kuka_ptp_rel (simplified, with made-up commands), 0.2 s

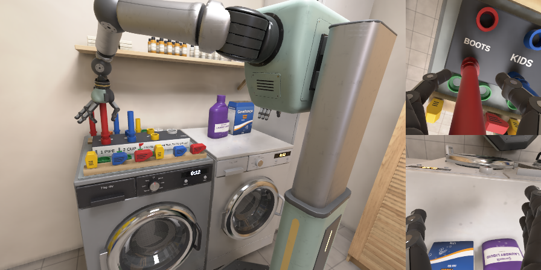R joints -26 111 19 142 -70 5 61, 322 -353 211, 0 0 -100, 0 100 0, 126, tips 0 -75 145, 23 74 147, 0 74 147, -23 74 147. L joints 104 45 -125 63 -63 16 -154, 660 452 183, 17 1 -99, 9 -100 0, 59, tips 0 40 144, 23 -102 129, 0 -37 146, -23 -101 131. Torso joints 840. Base. Camera -304 613 409, 75 -58 -30, -59 -80 6

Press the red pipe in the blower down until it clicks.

R: PTP_REL {A1 0.09, A2 -0.08, A3 -0.06, A4 0.01, A5 -0.05, A6 -0.01, A7 -0.05}
L: PTP_REL {A1 0.88, A2 0.15, A3 0.02, A4 0.36, A5 -0.77, A6 0.13, A7 -0.06}
L: GRIP(58.5)
L: SET_thumb({thumb_x 0.0, thumb_y -1.7, thumb_z 0.0})
L: SET_middle({middle_x 0.0, middle_y 2.4, middle_z 0.0})
